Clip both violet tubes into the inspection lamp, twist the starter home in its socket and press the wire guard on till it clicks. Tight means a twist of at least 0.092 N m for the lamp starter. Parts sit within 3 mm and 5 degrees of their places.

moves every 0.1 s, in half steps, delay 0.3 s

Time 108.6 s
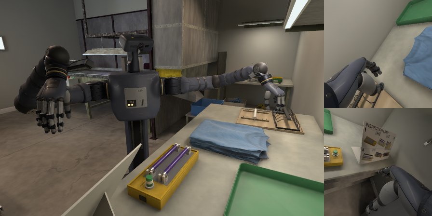C518 R422553391500600500518500402096t515488623i521606624m504606625r487607622l472604602e359551444 L646577483500600500447500585024t515473624i523434626m506434625r490460566l479461559e593555566

L587512565498468499500
L584512565501466498500
L580514564501464498500
L572516557501466498500
L556514543501474498500
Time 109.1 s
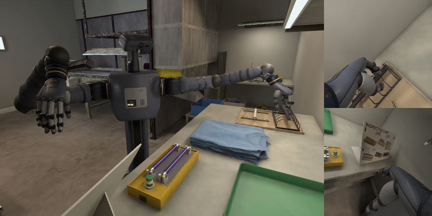C518 R422553391500600500518500402096t515488623i521606624m504606625r487607622l472604602e359551444 L670581502499600499424500565024t515473624i523434626m506434625r490460566l479461559e593554566

L539508528501482498500
L519502514
hold
hold
L498500499
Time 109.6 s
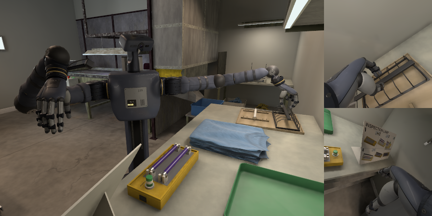C518 R422553391500600500518500402096t515488623i521606624m504606625r487607622l472604602e359551444 L686584514499600500410499544024t515473624i523434626m506434625r490460566l479461559e595553560

L498504499498498499500
L498518499
L500532500500500500500e499508507
L500538500e500508506
Re503502497 L500534500e498508506
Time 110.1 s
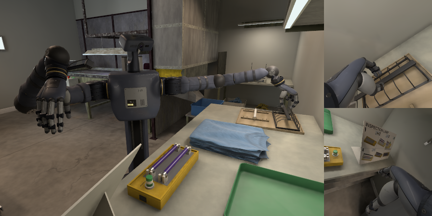C518 R422553391500600500518500402096t515488623i521606624m504606625r487607622l472604602e359551444 L686585514500600500410500544024t515473624i523434626m506434625r490460566l479461559e595553560

L500518500
hold
hold
L498500499t500496500i501505500m500504500
Lt500495500i501506500
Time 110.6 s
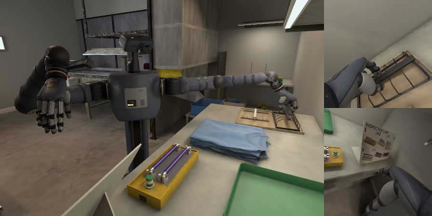C518 R422553391500600500518500402096t515488623i521606624m504606625r487607622l472604602e359552444 L686592514500600500410500544024t515473624i523434626m506434625r490460566l479461559e594555562

Lt500495500i500506500m500505500
Lt500495500i500506500m500505500
Lt500496500i500502499m500505500
Lt500497499i499504499m500501500
Lt501489497i498506498m499503498r500500498l500500499
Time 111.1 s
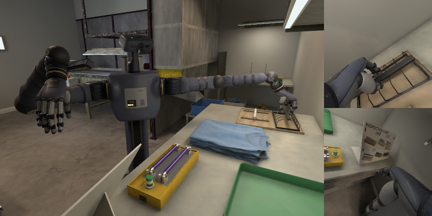C518 R422553391500600500518500402096t515488623i521606624m504606625r487607622l472604602e359552444 L686592514500600500410500544015t515468624i524439626m506438625r490460566l479461559e594555562

Lt502482493i498510496m499507496r500500497l500500497
L500498500t502480493i498511496m499508496
L500486500t502480493i498512496m500509496r500500497l501500497
L500474500r499500497
L499462502l500500498
L499454502t503480493r500500497l500500498
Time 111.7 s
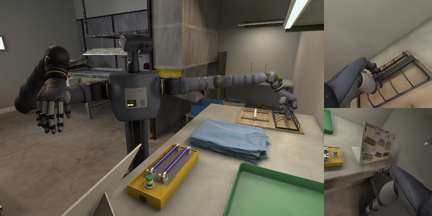C518 R422553391500600500518500402096t515488623i521606624m504606625r487607622l472604602e359552444 L686591514500600500410500544011t515466624i523441626m506440625r491460563l479460556e594555562

L500460500
L500470500r500499497l500499498
L498484499
hold
Lr500499498l500499499
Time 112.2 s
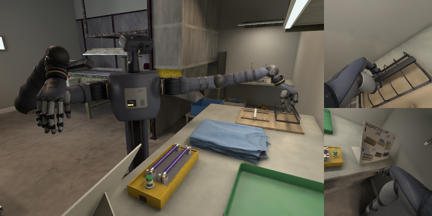C518 R422553391500600500518500402096t515488623i521606624m504606625r487607622l472604602e359552444 L686582514500600500410500544011t514467624i523441626m507440625r490460559l479460553e595553559

hold
L497498497
L484492488r499499499l500499499
L467484477
L447476460
L431470448500502500500
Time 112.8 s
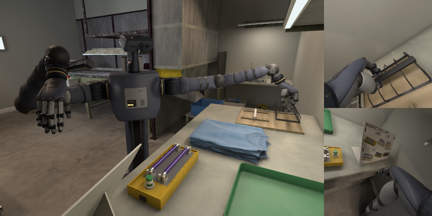C518 R422553391500600500518500402096t515488623i521606624m504606625r487607622l472604602e359552444 L684581513500600500410500544011t514467624i523441626m507440625r490458556l478458551e595553560

L419470441
L416472438
L416474435e502502501
L415478437502502501500e504504493
L415480437e505500488
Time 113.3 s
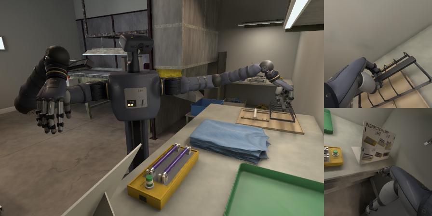C518 R422553391500600500518500402096t515488623i521606624m504606625r487607622l472604602e359552444 L666574499501600500410501545011t514467624i523441626m507440625r489458556l478458551e593553566

L413480435e509500484
L413482435e511498475
L413484435500502500500e512498471
L412486437e514498462
L413488438
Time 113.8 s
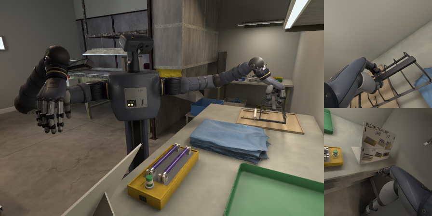C518 R422553391500600500518500402096t515488623i521606624m504606625r487607622l472604602e359552444 L642569482501600500411501545011t514467624i523441626m507440625r489458556l478458551e594553562

L413490438
L412494437
L412494437
L412494437502502501500
L412496437
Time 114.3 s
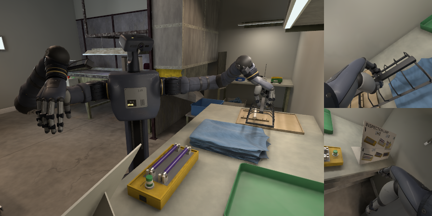C518 R422553391500600500518500402096t515488623i521606624m504606625r487607622l472604602e359552444 L618566464501600500411501546011t514467624i523441626m507440625r489458556l478458551e598552549

L412496437500502500500
L412498440
L410500439
L410500439e487490405
L410500438e480480406
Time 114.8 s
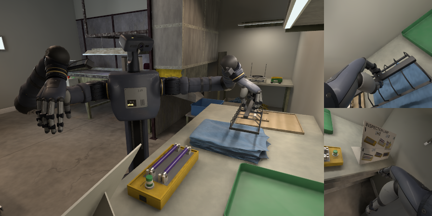C518 R422553391500600500518500402096t515488623i521606624m504606625r487607622l472604602e359552444 L594565447501600500412501547011t514467624i523441626m507440625r489458556l478458551e600550527

L411500441500502500500e474468411
L411500441e470460419
L411502441e463462418
L409504443e454466415
L406504443502502501500e449458422
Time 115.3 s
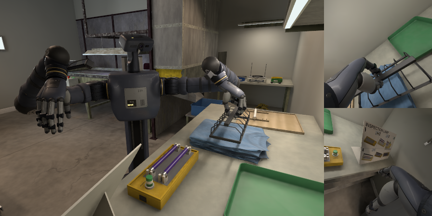C518 R422553390500600500518500402096t515488623i521606624m504606625r487607622l472604602e359552444 L569566431501600500412501548011t514467624i523441626m507440625r489458556l478458551e594544502

L406504443e444442433
L408504444500502500500t504480493i499510497r500499500e434438435
L408506447e429438441
L408508447e419436446
L408508447e413444448
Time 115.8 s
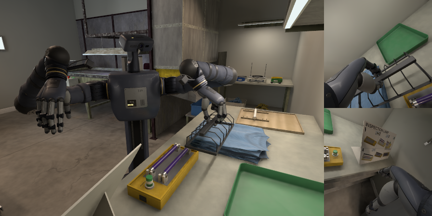C518 R422553390500600500518500402096t515488623i521606624m504606625r487607622l472604602e359552444 L543567415501600501412501548011t514467624i524441626m507440625r489457556l478458551e579531481

L407510449e411468447
L406512450498502499500e412492445
L409514456e417506449
L415514461499502502500e422510456
L434512469499502502500
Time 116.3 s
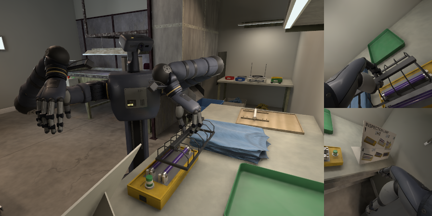C518 R422553391500600500518500402096t515488623i521606624m504606625r487607622l472604602e359552444 L520570402502600501413501549011t515467624i525441626m507440625r490457556l478458551e560520469

L455506479
L478502492
hold
L502500501
hold
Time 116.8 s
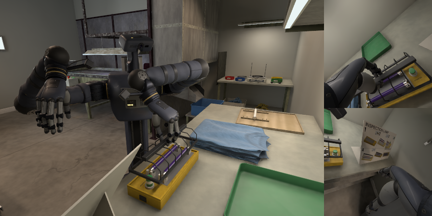C518 R422553390500600500518500402096t515488623i521606624m504606625r487607622l472604602e359552444 L502573393502600501413501550011t515467624i525441626m507440625r490457556l478458551e540522459

L500502500
L502512501498500499500
L502526501
L503536500498498499500
L503538500
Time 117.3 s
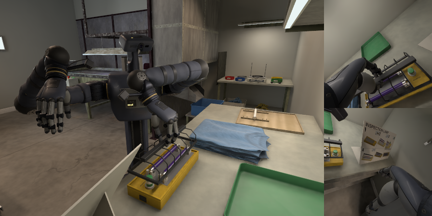C518 R422553390500600500518500402096t515488623i521606624m504606625r487607622l472604602e359552444 L502574393502600500413502550011t515467624i525441626m507440625r490457556l478458551e541523459

L500532500t504480493i497511496
L499522502
L499514502
L502510501
hold
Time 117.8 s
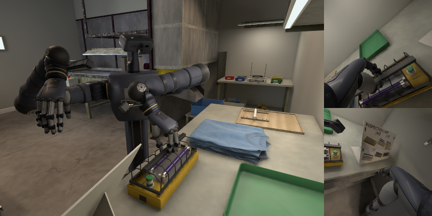C518 R422553390500600500518500402096t515488623i521606624m504606625r487607622l472604602e359552444 L502583393502600500413502549011t515467624i524441626m507440625r490457556l478458551e541527457

hold
hold
L500500500503502500500
L500494500
L502494501500504500500
L502494501497506500500e508490507
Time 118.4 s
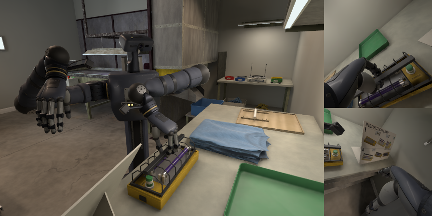C518 R422553391500600500518500402096t515488623i521606624m504606625r487607622l472604602e359552444 L502584393502600499413503549011t516467624i524441626m507441625r490457556l478458551e541528457

hold
L499496502
hold
hold
L500502500
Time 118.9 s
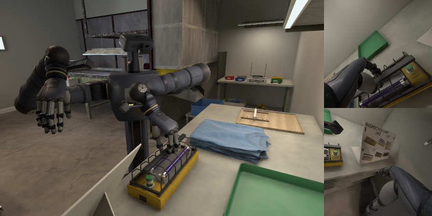C518 R422553391500600500518500402096t515488623i521606624m504606625r487607622l472604602e359552444 L503583394502600499415503552011t516467624i524441626m507441625r490457556l478458551e542527458

L500506500502502501500
L500508500t502480493
L500506500
hold
hold
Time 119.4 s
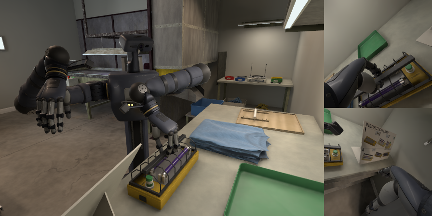C518 R422553391500600500518500402096t515488623i521606624m504606625r487607622l472604602e359552444 L502584393502600500415502553011t515467624i524441626m507441625r490457556l478458551e542527458

L500500500
hold
L502500501
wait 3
L499502502
L499504502
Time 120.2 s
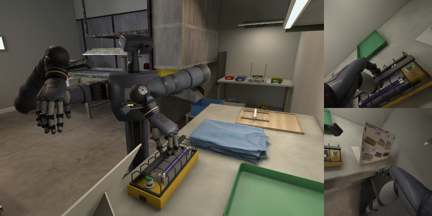C518 R422553390500600500518500402096t515488623i521606624m504606625r487607622l472604602e359552444 L502585393502600500415502553011t515467624i524441626m507441625r490457556l478458551e543528457

L500508500
L500510500
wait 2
L502500501
L502494501
L502492501
hold
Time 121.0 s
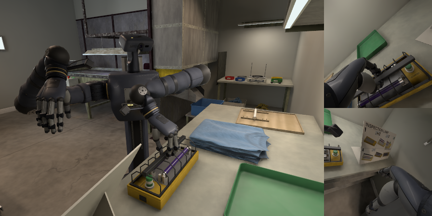C518 R422553391500600500518500402096t515488623i521606624m504606625r487607622l472604602e359552444 L502585393502600499415502553011t515467624i524441626m507441625r490457556l478458551e543528457

hold
Lt501485495i499508497m499506497
Lt500495498i500503499m500502499
Lt500501500i500499500m500499500
Lt500502500i499498500m500498500
L499498502t500502500i499497500m500496500
Lt500503500i500496500m500495500
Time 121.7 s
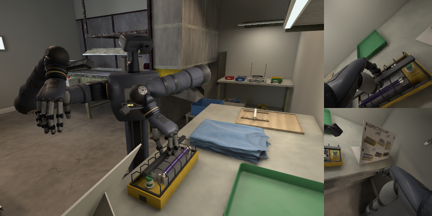C518 R422553390500600500518500402096t515488623i521606624m504606625r487607622l472604602e359552444 L502585393502600500415502553012t515467624i524441626m506441625r490457556l478458551e543528457

L500502500t500503500i500494500r500502504l501502503
Lt500502500i500496499r500501503l501503504
Lr500502507l500501504
Lr500500504l501502503
L500498500r500500504l501502503
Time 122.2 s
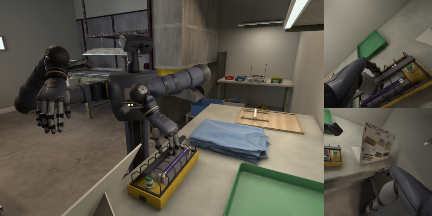C518 R422553390500600500518500402096t515488623i521606624m504606625r487607622l472604602e359552444 L502584393502600500415502553022t515472625i523435626m506435625r490458558l478459552e543528457

L500480500r500500502l501501503
L500458503t500504500i500496500m500495500r500500502
L501436517t500506500i500494500m500493500r500500502e503462515
L504420532t500504500i500497500m500496500l500500501e510450525
L506414545t500510500i500491500m500491500r500501501l500500501e511434536
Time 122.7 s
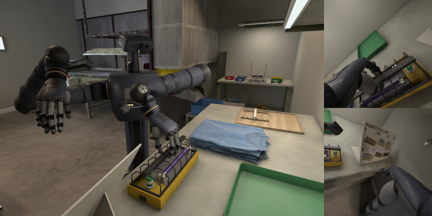C518 R422553390500600500518500402096t515488623i521606624m504606625r487607622l472604602e359552444 L502581393502600500415502553024t515472624i523434625m506434625r490459564l479462558e543526458

L506422548t500504500i500497500m500497500e507428543
L506440539t500510500i500490500m500490500e500436540
L505458525t500509500i500491500m500491500e497452531
L502478513
hold
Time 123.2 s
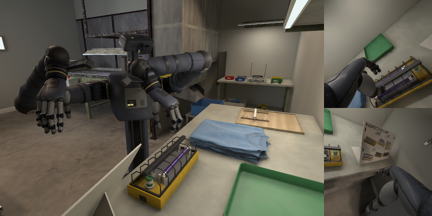C518 R422553391500600500518500402096t515488623i521606624m504606625r487607622l472604602e359552444 L504561403502600499415502553043t515482625i523424625m507424625r490460566l478461559e545509468

hold
hold
hold
hold
hold
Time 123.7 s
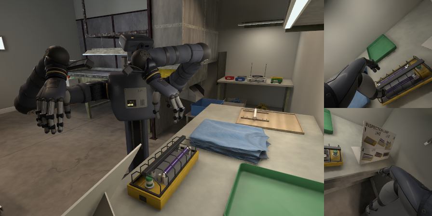C518 R422553390500600500518500402096t515488623i521606624m504606625r487607622l472604602e359552444 L504557406502600500415502553060t515491625i523416625m507416625r490460566l478461559e545506470

hold
hold
hold
hold
hold
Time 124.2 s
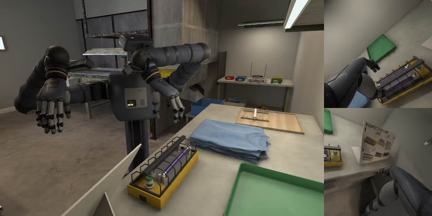C518 R422553390500600500518500402096t515488623i521606624m504606625r487607622l472604602e359552444 L504557406502600500415502553060t515491625i523416625m507416625r490460566l478461559e545506470

hold
hold
hold
hold
hold
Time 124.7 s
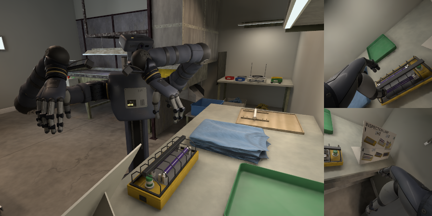C518 R422553391500600500518500402096t515488623i521606624m504606625r487607622l472604602e359552444 L504557406502600500415502553060t515491625i523416625m507416625r490460566l478461559e545506470

done
